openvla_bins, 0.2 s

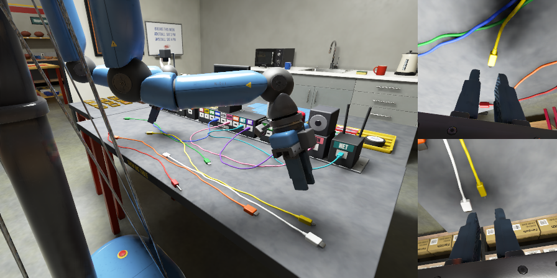R 212 95 484, 30 95 7, 73 -28 63, 22. L -262 -91 1004, -41 83 38, -9 38 -92, 22. Base. Camera 377, -1 -92 -39

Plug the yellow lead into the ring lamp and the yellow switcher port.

128 128 128 128 128 128 60 128 128 128 128 128 128 61 128 128 128
